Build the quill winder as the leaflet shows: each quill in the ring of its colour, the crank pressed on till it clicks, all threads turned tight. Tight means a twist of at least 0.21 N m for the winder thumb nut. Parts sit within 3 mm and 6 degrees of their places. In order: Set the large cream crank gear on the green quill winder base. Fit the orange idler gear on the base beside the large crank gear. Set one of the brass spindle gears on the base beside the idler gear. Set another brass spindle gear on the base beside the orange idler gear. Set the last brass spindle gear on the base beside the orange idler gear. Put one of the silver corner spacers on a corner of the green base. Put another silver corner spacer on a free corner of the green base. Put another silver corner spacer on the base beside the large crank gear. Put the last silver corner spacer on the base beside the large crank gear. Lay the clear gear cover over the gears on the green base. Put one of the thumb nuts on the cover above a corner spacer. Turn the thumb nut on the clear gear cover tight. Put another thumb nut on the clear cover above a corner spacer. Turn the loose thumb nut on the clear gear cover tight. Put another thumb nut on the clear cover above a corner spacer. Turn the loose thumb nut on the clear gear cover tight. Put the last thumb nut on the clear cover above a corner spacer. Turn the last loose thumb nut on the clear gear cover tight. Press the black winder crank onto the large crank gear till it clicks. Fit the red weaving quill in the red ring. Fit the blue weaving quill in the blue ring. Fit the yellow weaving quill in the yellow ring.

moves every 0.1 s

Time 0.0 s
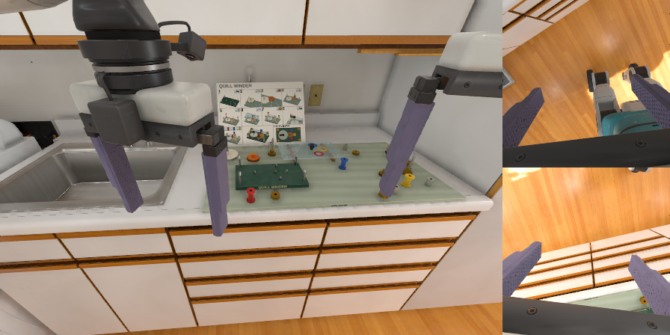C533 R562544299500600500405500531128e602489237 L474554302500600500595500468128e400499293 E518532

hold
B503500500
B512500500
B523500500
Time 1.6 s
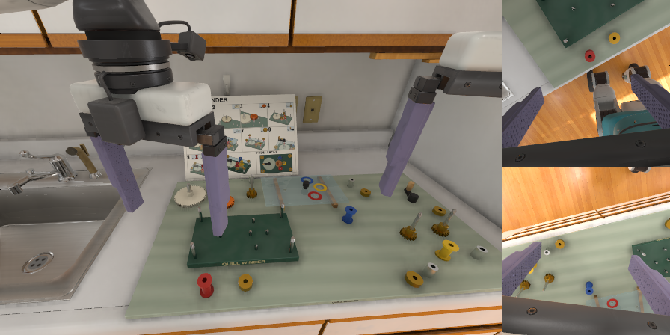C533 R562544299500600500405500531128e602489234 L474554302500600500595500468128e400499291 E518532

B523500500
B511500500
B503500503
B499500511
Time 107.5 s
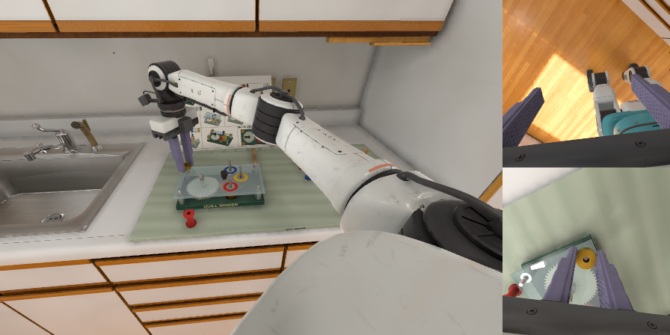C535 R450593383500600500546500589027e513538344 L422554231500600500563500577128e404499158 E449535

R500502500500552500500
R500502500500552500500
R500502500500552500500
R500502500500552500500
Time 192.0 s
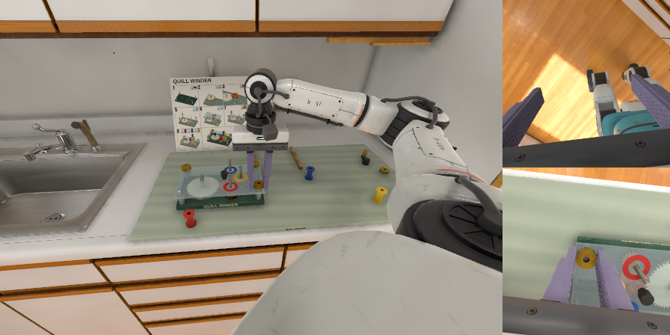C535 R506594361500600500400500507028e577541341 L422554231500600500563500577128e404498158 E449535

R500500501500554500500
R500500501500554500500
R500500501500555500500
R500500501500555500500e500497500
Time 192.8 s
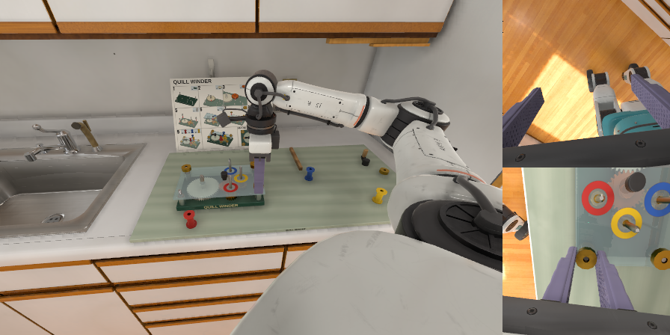C535 R506595361500600500515500599028e578541341 L422554231500600500563500577128e404499158 E449535

R500500501500554500500
R500501501500554500500
R500501501500554500500
R500500501500554500500
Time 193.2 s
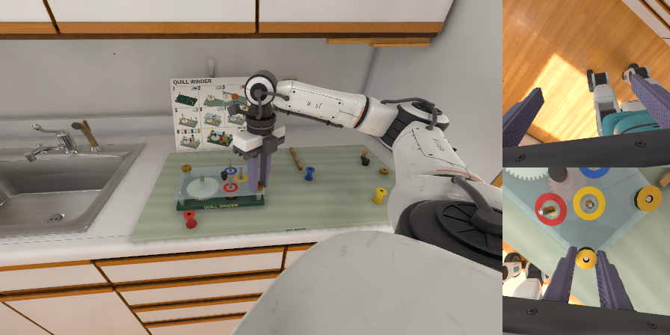C535 R506595361500600500582500557028e578542341 L422554231500600500563500577128e404499158 E449535

R500500501500554500500
R500500501500555500500e500497500 Le501500500
R500500501500555500500
R500500501500554500500
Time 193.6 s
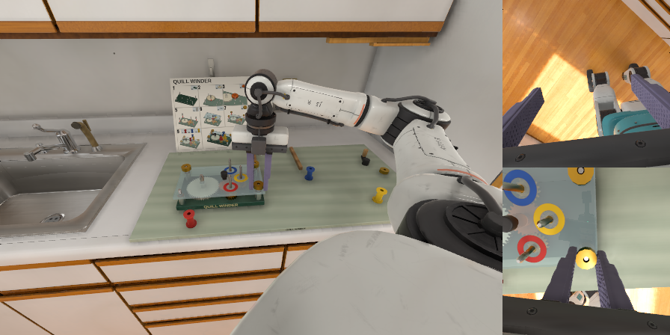C535 R506595361500600500597500478028e578541341 L422554231500600500563500577128e404499158 E449535

R500500501500554500500
R500500501500554499500
R500500501500554499500
R500501501500555500500
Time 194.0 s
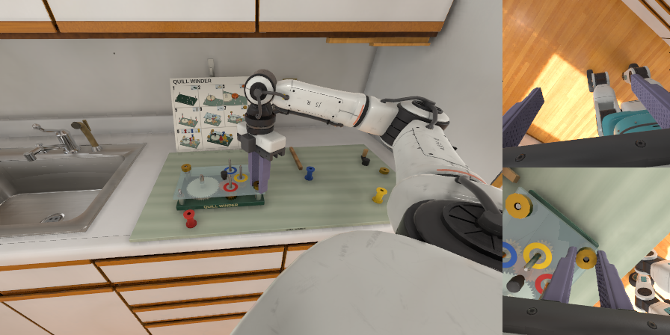C535 R506595361500600500550500413028e577541341 L422554231500600500563500577128e404499158 E449535

R500501501500551500500
R500500501500531500500
R500500501500511500500
hold
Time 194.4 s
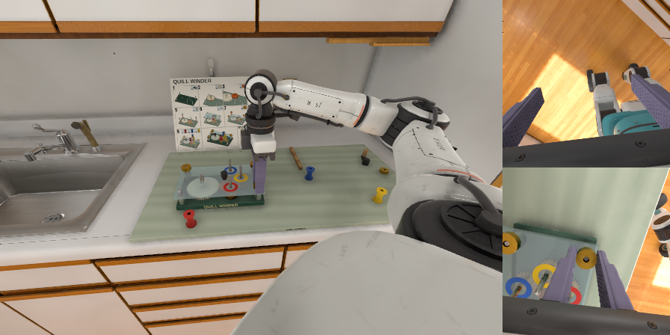C535 R506595361500600500514500401028e578541341 L422554231500600500563500577128e404499158 E449535

hold
R500500501500499500514
hold
hold
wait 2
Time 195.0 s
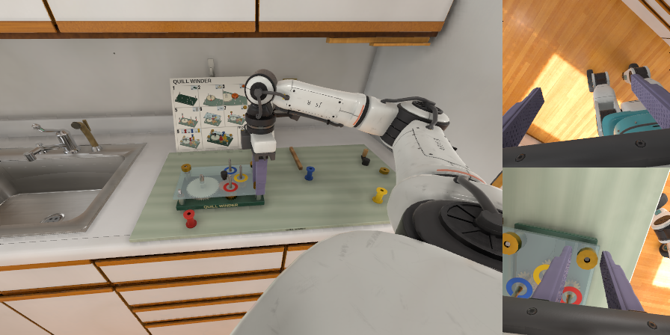C535 R506595361500600500514500401042e577541341 L422554230500600500563500577128e404499158 E449535

hold
R500500500500496500500
R500500500500477500500
R500500500500457500500
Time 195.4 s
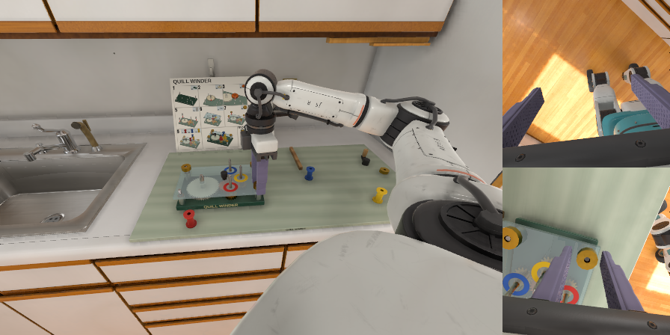C535 R506595361500600500529500404042e577541341 L422554230500600500563500577128e404499158 E449535

R500500500500448500500
R500501500500446500500e501497500 Le501500500
R500501500501446500500
R500499500501446500500
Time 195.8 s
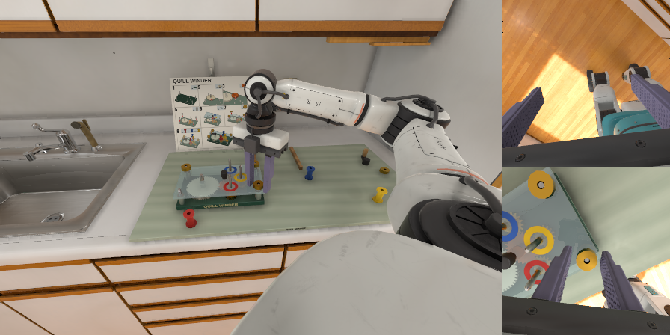C535 R506594361500600500589500454042e578540341 L422554230500600500563500577128e404498158 E449535

R500500499500446500500
R500500500500446500500
R500500500500446500500
R500500500500446500500
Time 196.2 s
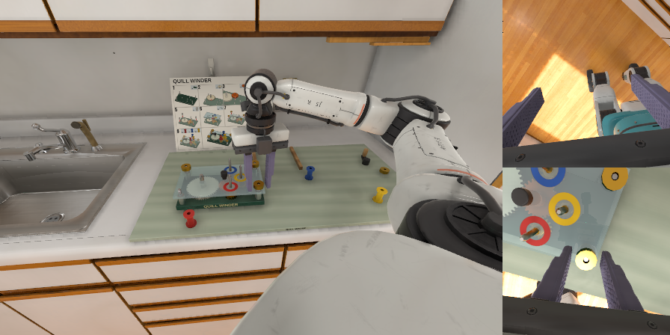C535 R506594361500600500594500534042e578541341 L422554230500600500563500577128e404498158 E449535

R500500500500446500500
R500500500500446500500
R500500500500446500500
R500500500500446500500
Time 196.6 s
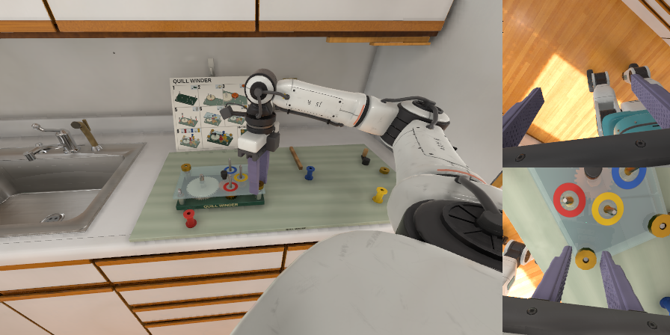C535 R506594361500600500539500592042e577541341 L422554230500600500563500577128e404498158 E449535

R500500500500446500500
R500500500500446500500e500497500
R500500500500446500500 Le499502501
R500500500500445500500e499499501
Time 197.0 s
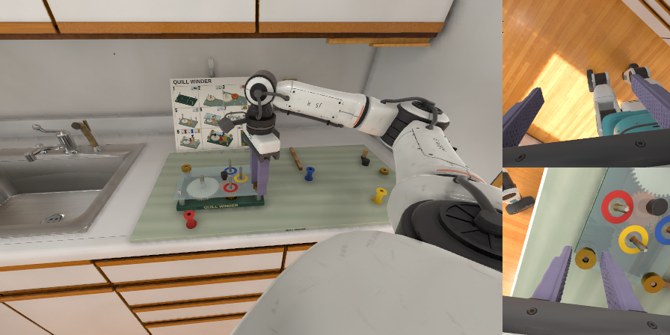C535 R506595361500600500459500591042e577541341 L422554231500600500563500577128e404499158 E449535

R500500500500445500500
R500500500500446500500
R501500500500446500500
R500500500500446500500
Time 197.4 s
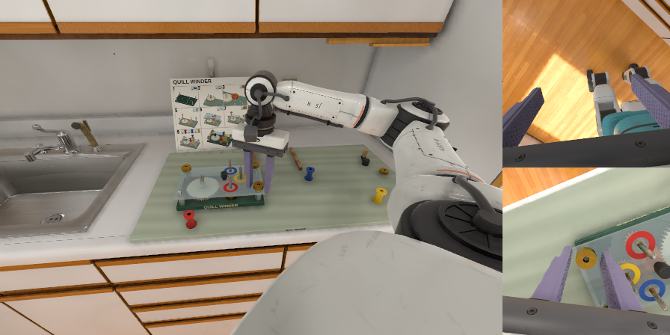C535 R506595361500600500405500531042e578541341 L422554230500600500563500577128e404499158 E449535

R500500500500446499500
R500500500500446500500
R500500500500446500500
R500500500500450500500
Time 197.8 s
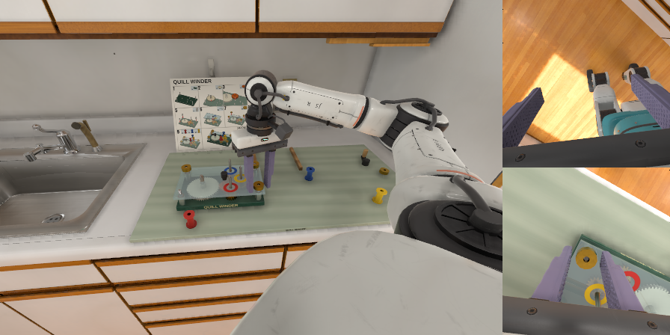C535 R506595361500600500412500452042e577542341 L422554230500600500563500577128e404499158 E449535

R500500500500469500500
R500500500500489500500
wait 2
R500500500500500500460
R500500500500500500460
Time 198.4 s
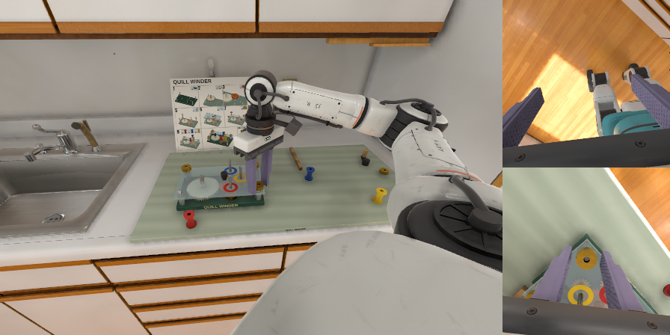C535 R506595361500600500429500429042e577542341 L422554230500600500563500577128e404499158 E449535

R500500500500500500460
hold
R500500501500501500490
R500500501500501500490
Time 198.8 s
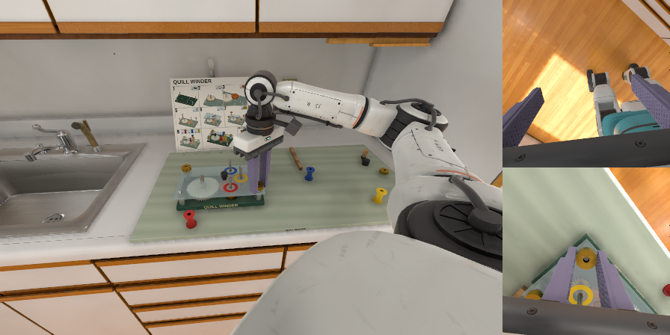C535 R506595361500600500429500430029e577542341 L422554231500600500563500577128e404499158 E449535

R500500501500504500490
R500500501500523500500
R500500501500543500500
R500500501500552500500
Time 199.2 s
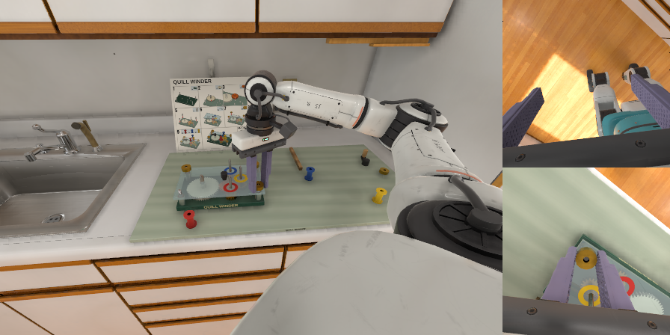C535 R506595361500600500410500457029e577542341 L422554231500600500563500577128e404499158 E449535

R500500501500554500500
R500500501500555499500
R500500501500555499500
R500500501500555500500
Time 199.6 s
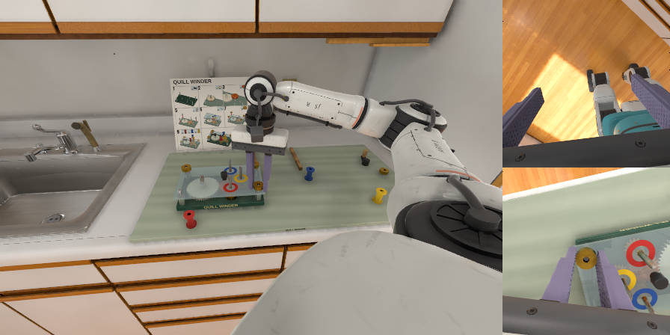C535 R506595361500600500407500536029e577542341 L422554231500600500563500577128e404499158 E449535

R500500501500555500500
R500500501500555500500
R500500501500555500500
R500500501500555500500
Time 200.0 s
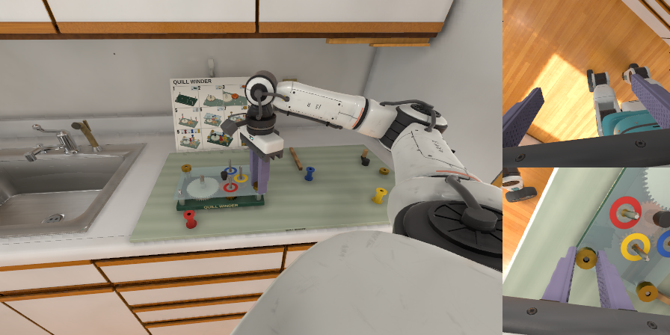C535 R506595361500600500454500589029e577543341 L422554231500600500563500577128e404499158 E449535

R500500501500555500500
R500500501500555500500e500497501
R500500501500555500500
R500500501500555500500
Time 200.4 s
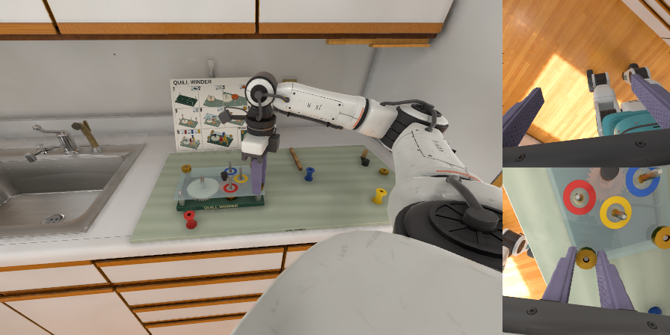C535 R506596361500600500543500590029e578543341 L422555231500600500563500577128e404499158 E449535

R500500501500555500500
R500500501500555500500
R500500501500555500500
R500500501500555500500
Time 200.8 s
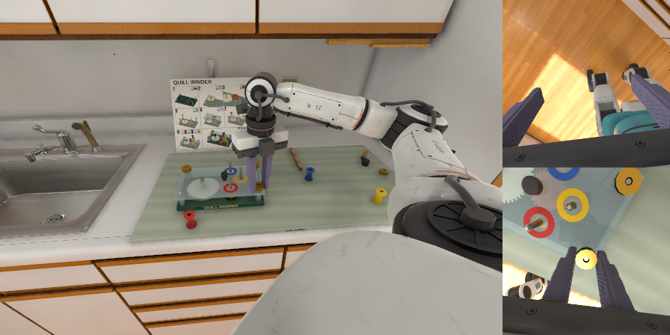C535 R506596361500600500596500529029e578543341 L422555230500600500563500577128e404499158 E449535

R500500501500555500500
R500500501500555500500
R500500501500555500500
R500500501500555500500
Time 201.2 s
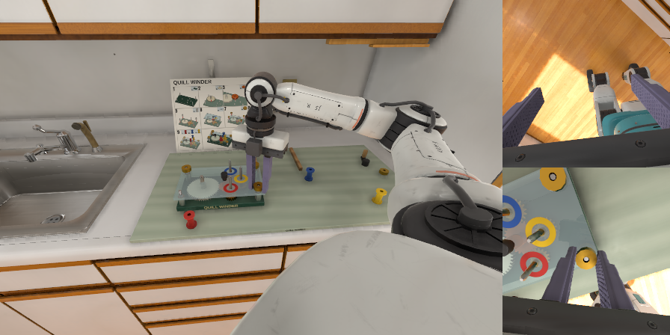C535 R506596361500600500586500450029e577543341 L422555231500600500563500577128e404499158 E449535

R500500501500555500500e500497500 Le501500500
R500500501500555500500
R500500501500551500500
R500500501500532500500
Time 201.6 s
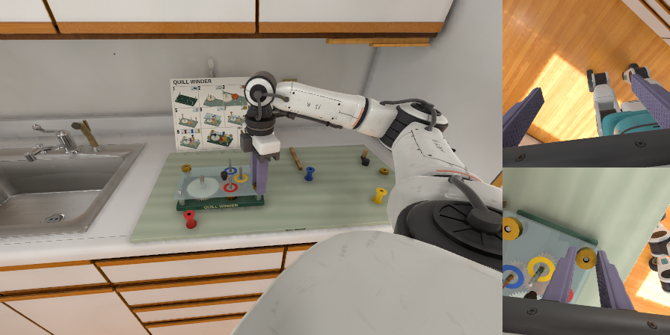C535 R506595361500600500524500403029e577542341 L422554230500600500563500577128e404499158 E449535

R500500501500512500500
hold
hold
R500500501500500500513
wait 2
